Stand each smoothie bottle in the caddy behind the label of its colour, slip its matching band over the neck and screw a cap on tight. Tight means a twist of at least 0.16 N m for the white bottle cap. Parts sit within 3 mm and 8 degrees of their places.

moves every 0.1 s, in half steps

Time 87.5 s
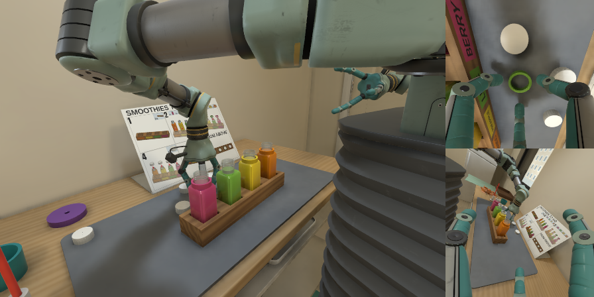C518 R602512426405508470470498595142t500418647i571541647m429541647e702466406 L483573390500600499404500528061t500539647i533481646m467481647e462485329

L500510498
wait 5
L502496498
hold
hold
hold
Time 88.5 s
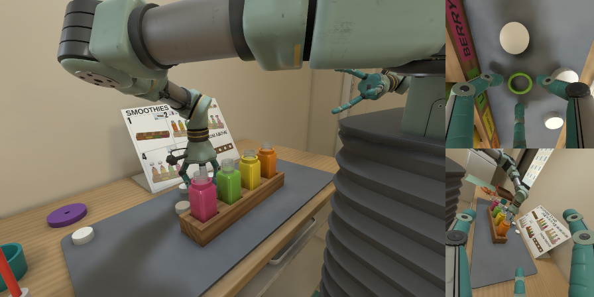C518 R602512426405508470470499595142t500418647i571541647m429541647e702466406 L483574390500600499404500528061t500539647i533481646m467481647e462485329

L498502498
L498508498502500498500
L498516498
L498520498t500496500i497501501m503502500
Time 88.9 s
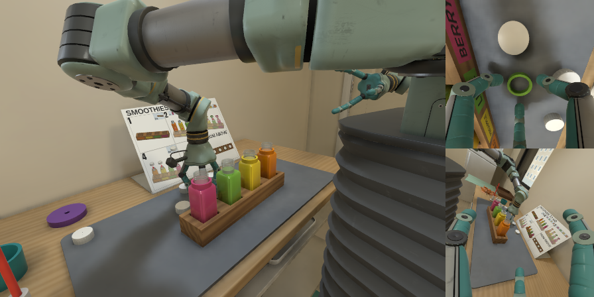C518 R602512426405508470470499595142t500418647i571541647m429541647e702466406 L483576390501600500404501528061t500538647i533481646m467481647e462487329

L500518498t500496499i497501500m504503499
L500512498t500493498i492504498m508505498
L500506498t500493500i495503500m505503500
L500504496t500489501i491506501m509505501
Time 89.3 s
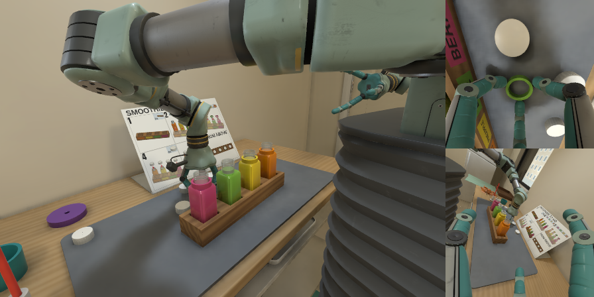C518 R602512426405508470470499595142t500418647i571541647m429541647e702466406 L483578390501600500404501528045t500530646i527484646m474485646e462488329

Lt500499501i500500501m500500501
Lt500497498i494504498m506504498
L500500498t500493496i489506495m511506495
L500500498t500490496i486508494m514508494
